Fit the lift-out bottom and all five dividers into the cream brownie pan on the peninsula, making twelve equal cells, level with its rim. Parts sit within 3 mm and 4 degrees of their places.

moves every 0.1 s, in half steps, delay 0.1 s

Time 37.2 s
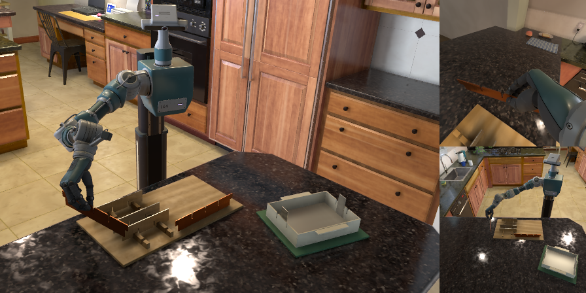C526 R415686522540587471449495414000t515539625i524553626m506553625r490543556l478542551e378679628

R484498450495476497500
R489498462496482499500
R492500477498488499500
R498498492498494500500
hold
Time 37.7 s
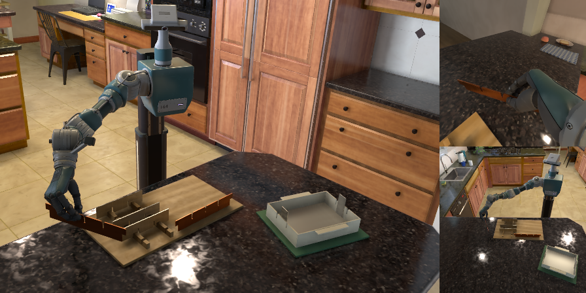C526 R412686512546586477463495407000t515539625i524553626m506553625r490543556l478542551e383675624

hold
hold
hold
hold
R499498504
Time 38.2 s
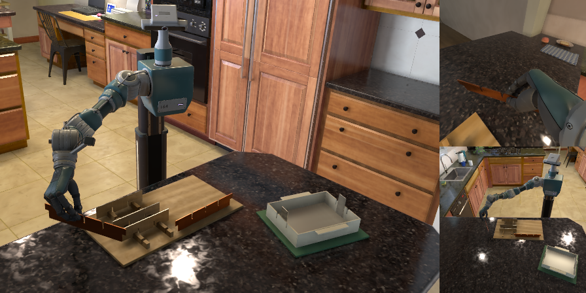C526 R412686512545586476463494407000t515539625i524553626m506553625r490543556l478542551e383675624

hold
hold
R501498506
hold
hold
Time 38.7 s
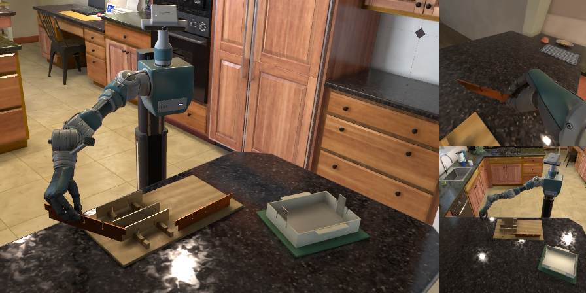C526 R412686513545586476462494408000t515539625i524553626m506553625r490543556l478542551e383675625

B500500506
B501502516
B502503530
B502505541
B502506552
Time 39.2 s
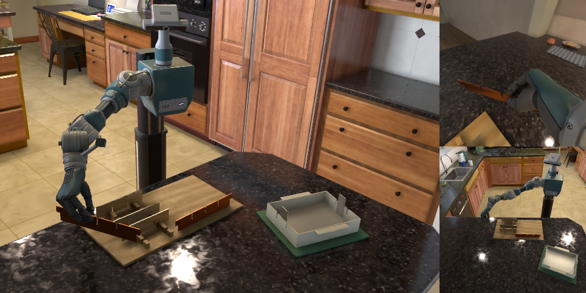C526 R429686511547586479469494405000t515539625i524553626m506553625r490543556l478542551e392675620

B503508561
B503508569
B503509574
B503509579
B503510581
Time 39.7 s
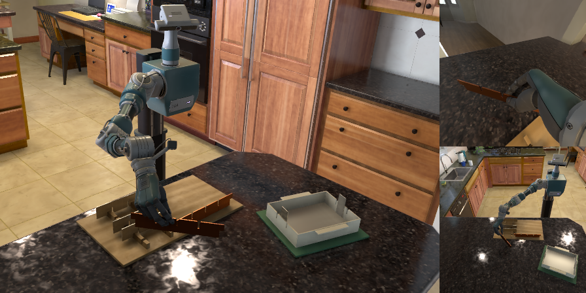C526 R489686516550586492494494400000t515539625i524553626m506553625r490543556l478542551e426675613

B503510582
B503510581
B504509578
B503508573
B503508566
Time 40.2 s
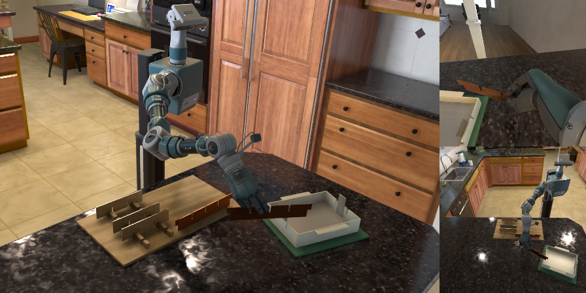C526 R554686539551586506522494403000t515539625i524553626m506553625r490543556l478542551e466675614

B502507557
B502506547
B502504537
B501503526
B501501513
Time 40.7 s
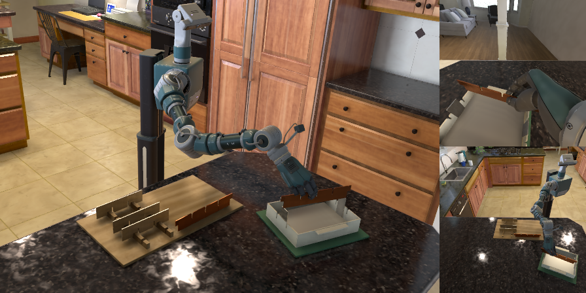C526 R587686560549586514537494407000t515539625i524553626m506553625r490543556l478542551e488675620

hold
R497496503
hold
hold
hold
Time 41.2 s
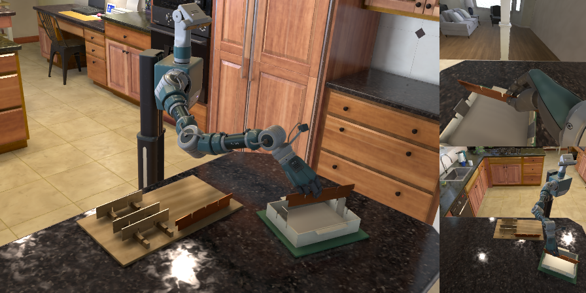C526 R588686560549586514538494408000t515539625i524553626m506553625r490543556l478542551e489675620

R504498501503498495500
R510502498508498490500
R511520495509496487500
R512538497507496488500
R506546501504498493500
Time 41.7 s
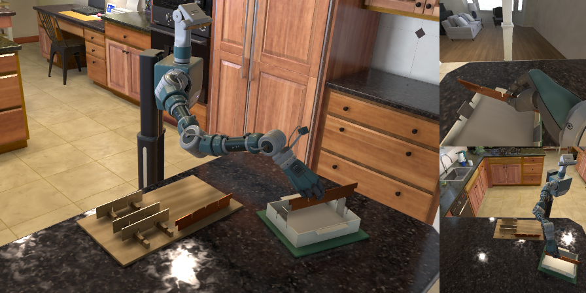C526 R591691559555581521540496408000t515539625i524553626m506553625r490543556l478542551e491677621

R500538502
R497520505
R497506505
hold
hold
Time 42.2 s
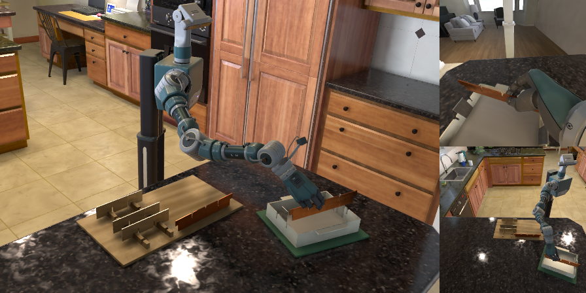C526 R591696559556580521540496408000t515539625i524553626m506553625r490543556l478542551e490679622

hold
hold
R495496505
hold
hold
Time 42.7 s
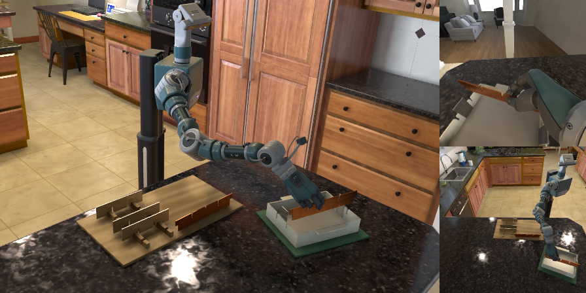C526 R591696559556580521540496408000t515539625i524553626m506553625r490543556l478542551e490679622

hold
R490500511500500498500
R486502520
R488508517500500498500
R494514510
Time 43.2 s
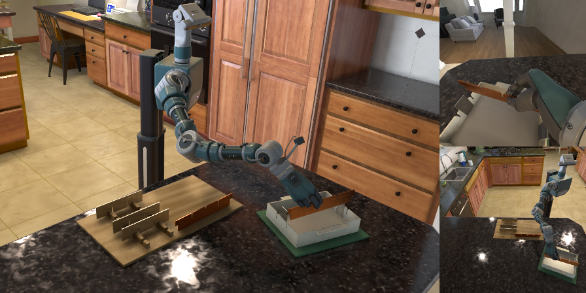C526 R589697561556580521540496408000t515539625i524553626m506553625r490543556l478542551e486682621

R498524507
R499532504
R497534505
R497534503
R495522503
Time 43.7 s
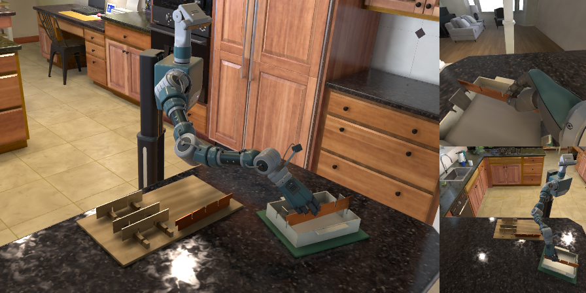C526 R589705562556580521540496408000t515539625i524553626m506553625r490543556l478542551e485685622

R494512501
R492504500
R492502500
R495508503497500505500
R499516504496500509500
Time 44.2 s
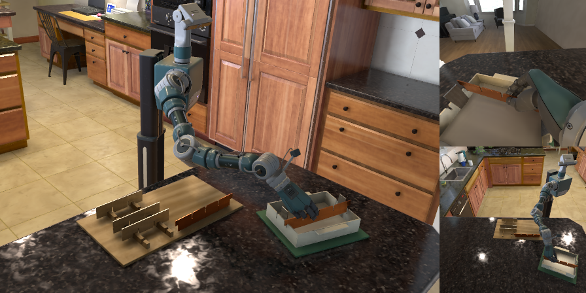C526 R589708562556580520540495409000t516539625i524553626m506553625r490543556l478542551e485686623

R501522504496500509500
R501520504496500507500
R499512504497500505500
Rt500511497m500497499
hold
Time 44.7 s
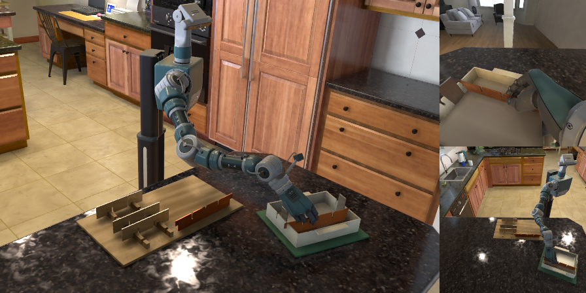C526 R589713562551584519540496409000t515539625i524553626m506553625r490543556l478542551e487686623

hold
R497498503t500508497i499495498m500497498
Rt500502499i500498499m500499499
Rt500499500i500501500m500501500
Rt500499500
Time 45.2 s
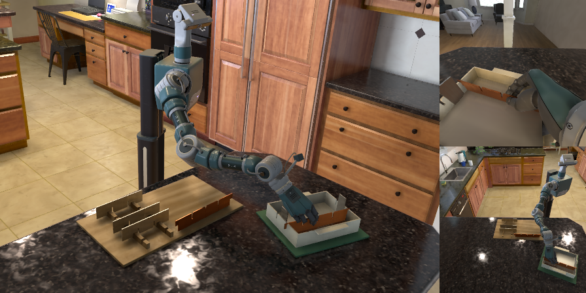C526 R589713562551584518540496409001t515538625i524554626m507554625r490543556l478542551e487687623

Rt500498500i500502500m500502500
Rt500498500i500503500m500503500
R499498504t500495500i500506500m500506500r500499501l500499501
Rt500492500i499509500m500509500r500499502
Rt500494500r500498506l501498505
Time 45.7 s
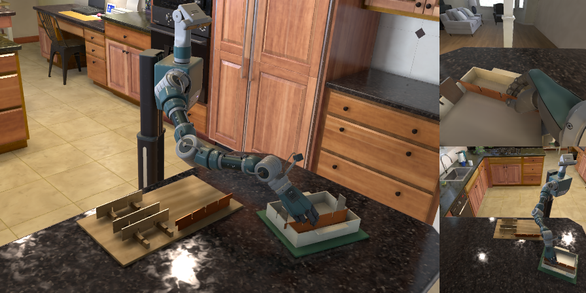C526 R589713561551584518540496409013t515532625i524560626m507560625r490542557l478541551e487686623

Rr500499504l501499504
Rr500497504l501498504
Rr500498503l500499504
Rr500499503l500500504
hold
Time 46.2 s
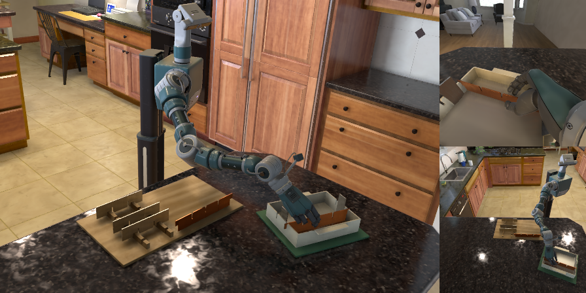C526 R589713562551584518540496409021t515529625i523564626m507565625r490539564l478539558e487686623

R497494505r500500502
R497476505r500501502
R497456503
R493432504
R481420507498498500500
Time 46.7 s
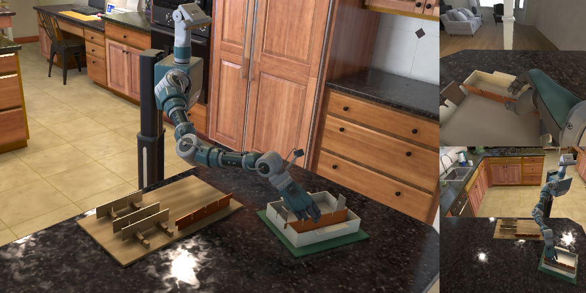C526 R589705562551584518540496409021t515529625i523564626m507565625r490540566l478539559e486684622

R451422510499494502500
R421436513499492502500e425482471
R397456515499488504500e396484472
R395472515499488504500e393482477
R431486513500490502500
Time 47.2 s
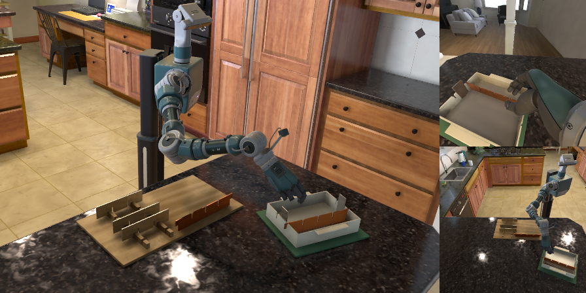C526 R569691564547586520547495412021t515529625i523564626m507565625r490540566l478539560e466679616

hold
hold
hold
hold
R495498503
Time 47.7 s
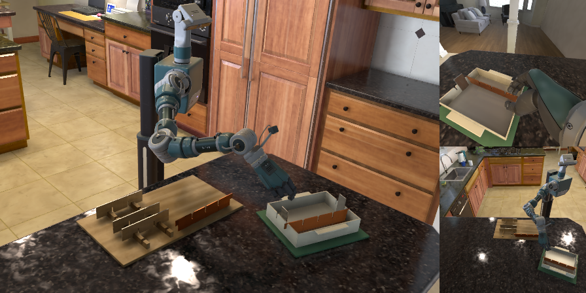C526 R567691565547586522549496413021t515529625i523564626m507565625r490540566l478539560e463679615

hold
R499494506498498500500
R500484508494494501500e497486497
R499474513490490502500e490476494
R493466514486488503500e484468492
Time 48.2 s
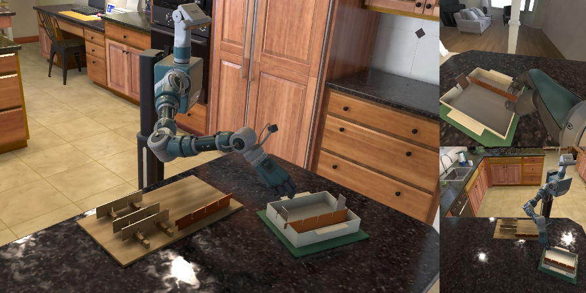C526 R566688566545587520552493415021t515529625i523564626m507565625r490540566l478539560e462676614

R490464517484484504500e479462491
R483464516484482504500e472450488
R477466516485480506500e465448492
R464474515483480508500e457446494
R454482513485482508500e448442496
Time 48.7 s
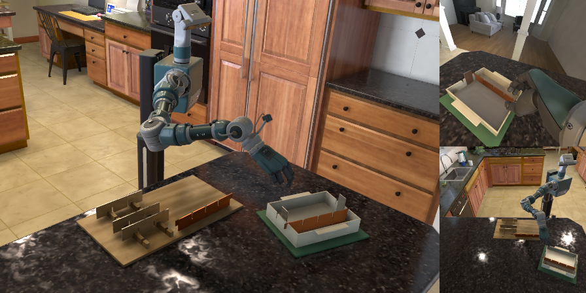C526 R561681569538591514566485426021t515529625i523564626m507565625r490540566l478539560e453663612

R440492508488484509500e438446501
R427500503492486508500
R416512502496490509500
R405524500500492508500
R400532502505496505500e421462523
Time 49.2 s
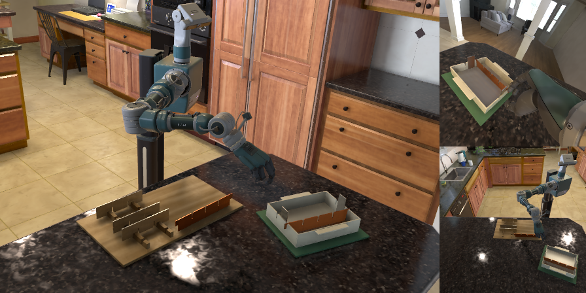C526 R542683569529595512574485435021t515529625i523564626m507565625r490540566l478539560e435649615

R398536502509500502500e422490527
R401542506510502500500e425504531
R404550511513504501500e433502531
R411550514514506499500e440502531
R422544517514506497500e449504529
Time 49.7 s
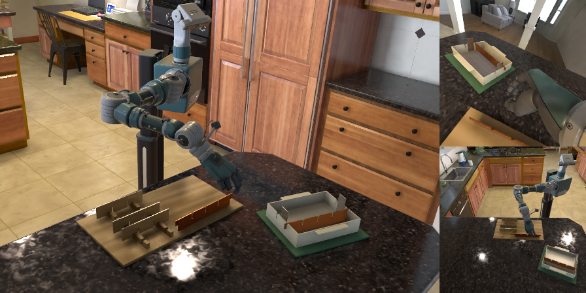C526 R517694571530593520573491432021t515529625i523564626m507565625r490540566l478539560e416648623

R434540518512506497500e455510527
R448534517510504498500
R463526515509504496500
R476518512
R489508507504502499500
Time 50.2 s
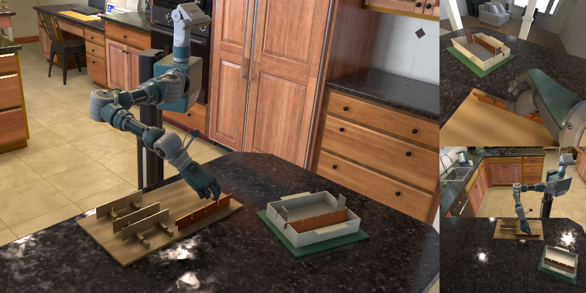C526 R505702575534590527570495428021t515529625i523564626m507565625r490540566l478539560e407649629

hold
hold
hold
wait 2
R503500503
hold
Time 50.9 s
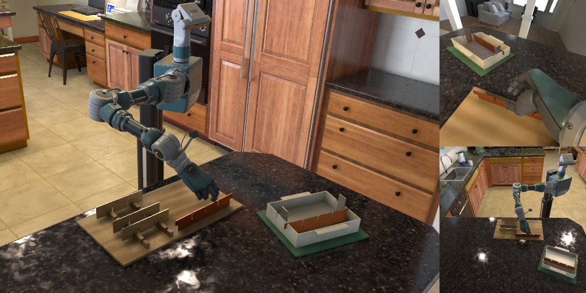C526 R504703575534590528569496428021t515529625i523564626m507565625r490540566l478539560e407649629

hold
R500498502
hold
R500502502
R499516504498500500500
R499532506
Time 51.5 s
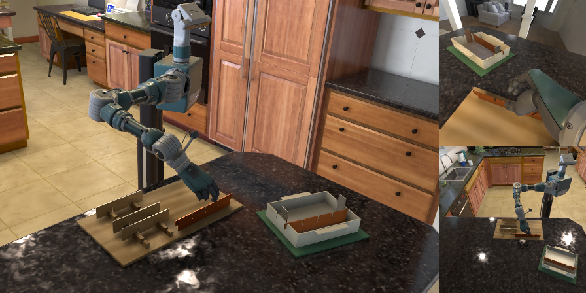C526 R505704575534590527569495428021t515529625i523564626m507565625r490540566l478539560e407649629

R498540507
R499540504
R499536502
R500530502
R500516502
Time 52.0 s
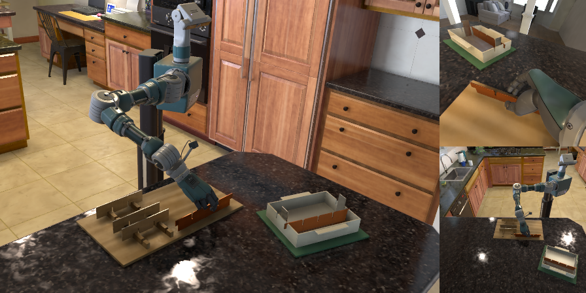C526 R504714575534590527570495428021t515529625i523564626m507565625r490540566l478539560e408650628

hold
R501498504
hold
Rt500505500i500496500m500497500
Rt500507500i500494500m500495500
Rt500507500i500494500m500495500
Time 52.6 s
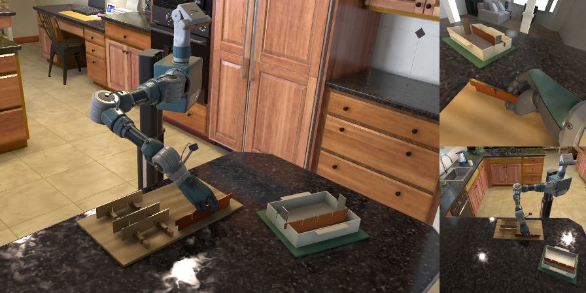C526 R504715575534590527569495428017t515531625i523562626m507563625r490540566l478539560e408650628

Rt500507500i500494500m500494500
Rt500506500i500494500m500494500
Rt500506500i500494500m500494500
Rt500505499i500495499m500494499
Rt500506498i500497499m500499499
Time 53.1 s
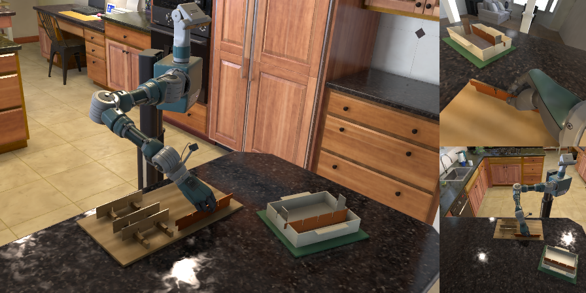C526 R504715575534590527569495428000t515539626i524554626m507555626r490540566l478539560e408650628

Rt500511496i499496498m499498498r500500498l501500498
Rt501513495i499495497m499497497r500500497
Rm499496498l501500497
R500496502t501510496i498494498m500495498r500500497
R500478502r500500497l501500498
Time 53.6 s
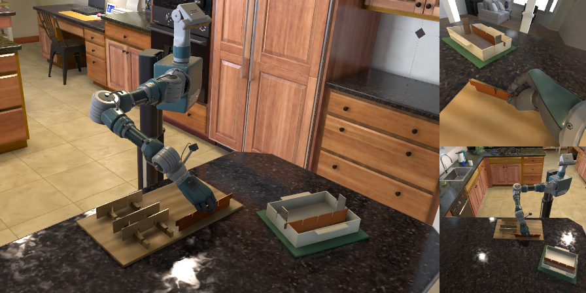C526 R504715575534590527569495428000t515541625i525554625m506555625r490540563l479539557e408650628

R501458504r500500497l500500498
R501436504
R505420505r500500497l500500498
R524412505500502500500
R547414507500506500500r500501497l500501498
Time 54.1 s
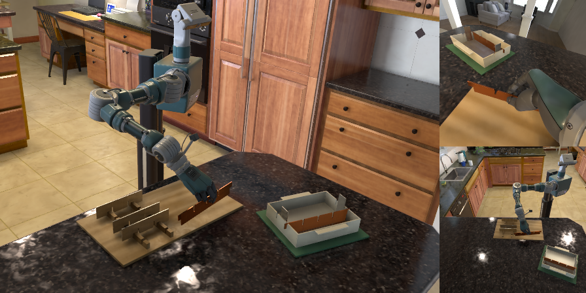C526 R505701575534590527569495428000t515540624i523554626m507555625r491540559l479539554e407647629

R575432511500508500500
R592452513500510500500e553506464
R602470514500512500500r499501499l500501499
R604480514500512498500
R606490513500512498500
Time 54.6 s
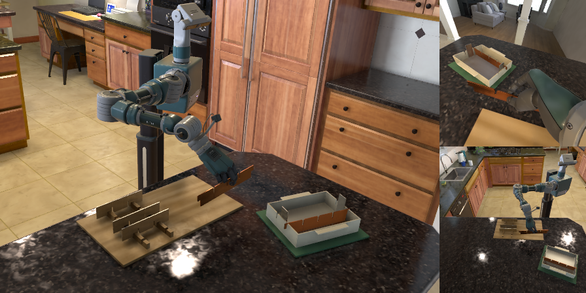C526 R526687577536590524563496422000t515540624i523554626m507555625r490541557l478541552e421648620

R604496514500512500500r500502499l500501499
R604498514500512500500
R604498514500512498500
R605496516500512498500
R603496516498512500500
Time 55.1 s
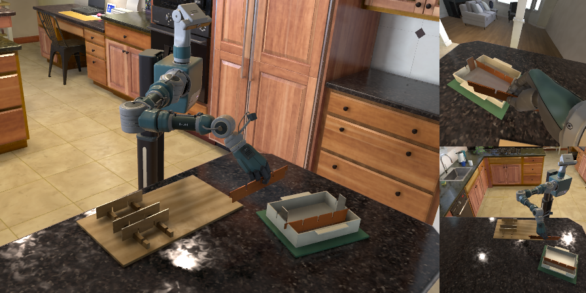C526 R554687579539590520554496416000t515540624i523554626m507555625r490543556l478542551e444654612

R602496514498514500500
R604500514500514500500
R604500514500512498500e608514505
R600504515498512499500e606510511
R581514513498510500500e588512516
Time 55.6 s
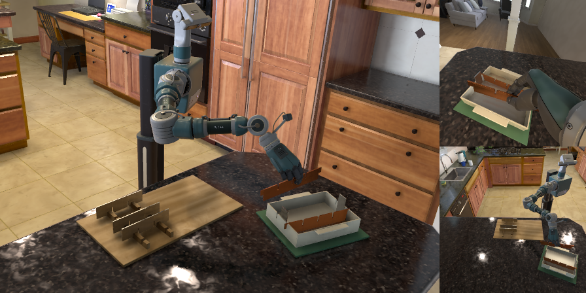C526 R581687582541590516545496411000t515540624i523553626m507555625r490543556l478542551e472659613

R558528511500508500500e567516514
R530536505e531510509
R507538502t503511497m499495497e513512503
R496522501
hold
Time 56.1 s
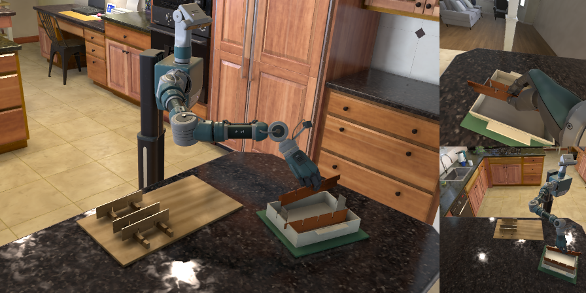C526 R592695583542590514540496409000t515540625i523554626m506555625r490543556l478542551e480662615

hold
R499496504
hold
hold
hold
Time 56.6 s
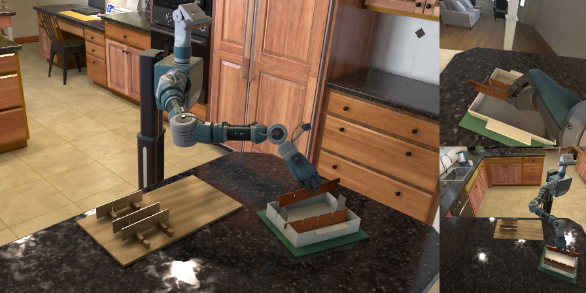C526 R592696583542590514540496409000t515540625i523554626m506555625r490543556l478542551e480662615

R497496503
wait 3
R501500494500504498500
R504504485500508498500
R503510487500508498500
R501516498
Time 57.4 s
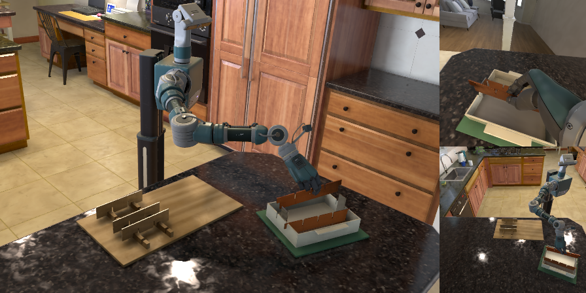C526 R593697580543589512537495407000t515540625i523554626m506555625r490543556l478542551e481663615

R499524502
R497530503
R497534503
R497534503
R497524503
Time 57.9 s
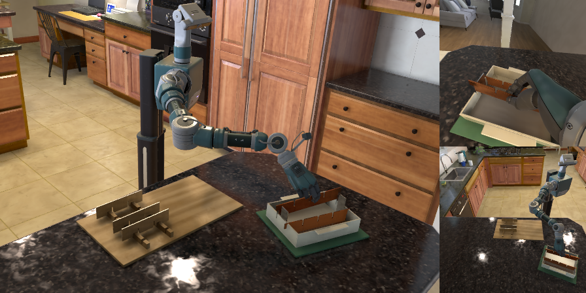C526 R593705580543589512536495407000t515540625i523554626m506555625r490543556l478542551e481665615

R495512503
R492506502
R492504500499500502500
R496510501498500507500
R499520502496500509500t501511496
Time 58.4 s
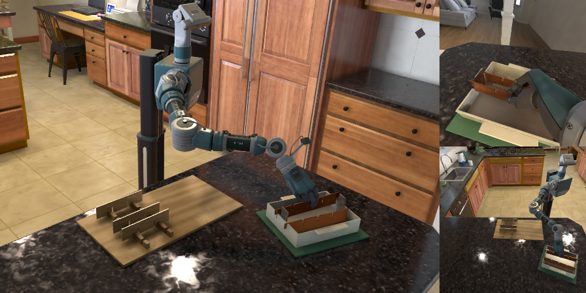C526 R592708580542590512536495407000t516540625i523554626m506555625r490543556l478542551e481666615

R501526504494500510500
R501524504496500509500
R499516504
hold
R497498503498500500500
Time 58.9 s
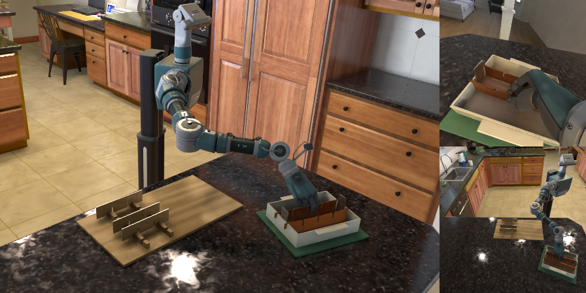C526 R593714580537593510537495407000t515541625i524554626m506555625r490543556l478542551e483668616

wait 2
Rt501508497i499495498m500496498
Rt500503499i500498499m500499499
Rt500499500i500501500m500501500
Rt500499500i500501500m500501500
R499498502t500498500i499502500m500502500
Rt500498500i500502500m500502500
Rt500494500i500506500m500506500r500499501l500499501
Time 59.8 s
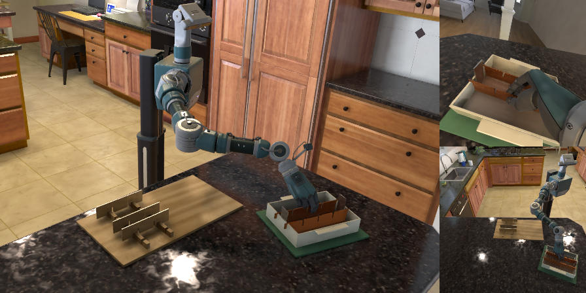C526 R592714580536593509537495407004t515538625i523556626m506557625r490543556l478542551e483668616

Rt500491500i500508500m500508500r500499502
Rm500506500r500498506l500499504
Rm500502500r500499504l501497505
Rr500497504l501498506
Rr500498503
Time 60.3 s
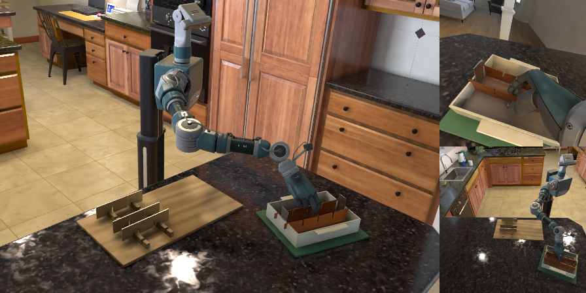C526 R592714580536593509537495407020t515530625i523564626m506565625r490541561l478539555e484668616

Rr500499503
Rl500500502
R499494504r500500502
R499476504r500501502
R497456503
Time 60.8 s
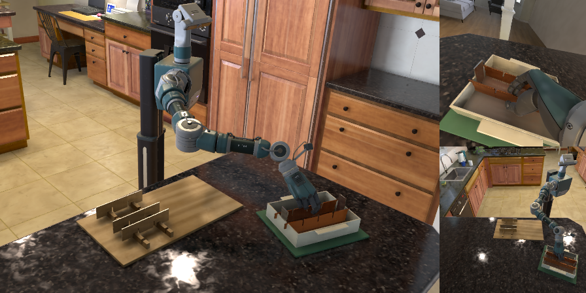C526 R593712580536593509537495407020t515529625i523565626m506564625r490539565l478539560e484667616

R492432500e497474495
R483420498499500502500e492470494
R459420493498498507500e473470490
R431434486495494512500e453470485
R407450480494492516500
